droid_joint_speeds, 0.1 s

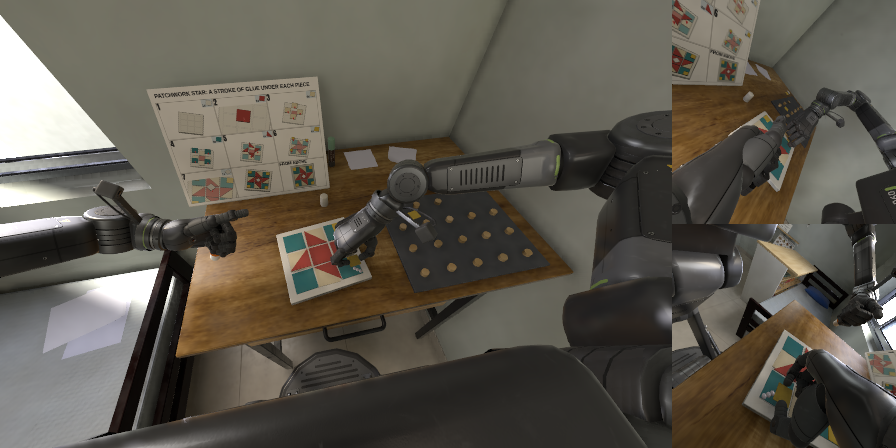R joints 98 50 -114 121 114 -44 -43, 308 -97 1008, -6 -1 -100, -16 99 0, 11, tips 17 28 107, 18 64 109, 6 44 64, -10 42 57, -22 42 52. L joints 108 61 -137 109 4 52 155, 310 131 1109, -71 -69 -17, -71 68 21, 0, tips 54 -100 78, 23 -47 56, 6 -37 54, -12 -35 50, -28 -38 61. Torso joints 390. Base. Head -10 52. Camera 66 -12 1475, 60 -11 -79, -17 -98 0

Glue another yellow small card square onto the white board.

[-0.03, 0.04, -0.06, 0.11, -0.13, 0.08, 0.07, 1.00, 0.000, 0.000, 0.000, 0.000, 0.000, 0.000, 0.000, 0.000, 0.000, 0.000, 0.000, 0.000, 0.000, 0.000, 0.000, 0.00, 0.00, 0.00, 0.00, 0.00, 0.00, 0.00, 1.00, 0.000, 0.000, 0.000, 0.000, 0.000, 0.000, 0.000, 0.000, 0.000, 0.000, 0.000, 0.000, 0.000, 0.000, 0.000, 0.000, 0.000, 0.000, 0.00, 0.00, 0.00]
